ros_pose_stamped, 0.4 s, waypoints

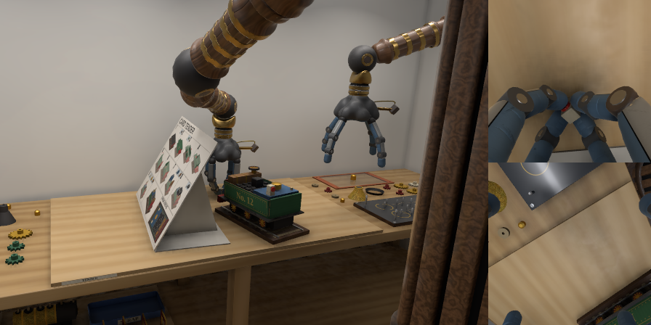R 568 -202 198, 0 0 -100, -24 97 0, 195, tips 0 -107 179, 107 0 179, 0 107 179, -107 0 179. L 815 128 32, 0 0 -100, -82 -57 0, 11, tips 0 15 178, 16 0 179, -1 -15 179, -17 1 178. Base. Camera -449 611 479, 88 -39 -25, -40 -92 5
right_pose: {position: {x: 0.5677, y: -0.2020, z: 0.1976}, orientation: {x: -0.122, y: 0.993, z: -0.002, w: 0.001}}
right_gripper: {position: 0.1949}
right_thumb: {thumb_x: 0.0000, thumb_y: -0.1074, thumb_z: 0.1788}
right_index: {index_x: 0.1071, index_y: 0.0002, index_z: 0.1790}
right_middle: {middle_x: -0.0002, middle_y: 0.1071, middle_z: 0.1790}
right_ring: {ring_x: -0.1073, ring_y: -0.0001, ring_z: 0.1791}
left_pose: {position: {x: 0.8152, y: 0.1277, z: 0.0320}, orientation: {x: -0.885, y: 0.465, z: 0.000, w: 0.001}}
left_gripper: {position: 0.0111}
left_thumb: {thumb_x: 0.0000, thumb_y: 0.0154, thumb_z: 0.1784}
left_index: {index_x: 0.0164, index_y: -0.0003, index_z: 0.1787}
left_middle: {middle_x: -0.0006, middle_y: -0.0153, middle_z: 0.1786}
left_ring: {ring_x: -0.0172, ring_y: 0.0008, ring_z: 0.1785}
base: {forward: 0.0000, left: 0.0000, turn_left: 0.000}

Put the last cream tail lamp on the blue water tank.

right_pose: {position: {x: 0.5679, y: -0.2021, z: 0.1974}, orientation: {x: -0.122, y: 0.993, z: -0.002, w: 0.001}}
right_gripper: {position: 0.1947}
right_thumb: {thumb_x: 0.0000, thumb_y: -0.1078, thumb_z: 0.1785}
right_index: {index_x: 0.1066, index_y: 0.0001, index_z: 0.1790}
right_middle: {middle_x: -0.0002, middle_y: 0.1072, middle_z: 0.1789}
right_ring: {ring_x: -0.1070, ring_y: -0.0001, ring_z: 0.1788}
left_pose: {position: {x: 0.8026, y: 0.1241, z: 0.0717}, orientation: {x: -0.885, y: 0.465, z: 0.000, w: 0.001}}
left_gripper: {position: 0.0000}
left_thumb: {thumb_x: 0.0000, thumb_y: 0.0082, thumb_z: 0.1744}
left_index: {index_x: 0.0042, index_y: 0.0006, index_z: 0.1718}
left_middle: {middle_x: 0.0003, middle_y: -0.0044, middle_z: 0.1727}
left_ring: {ring_x: -0.0050, ring_y: -0.0004, ring_z: 0.1715}
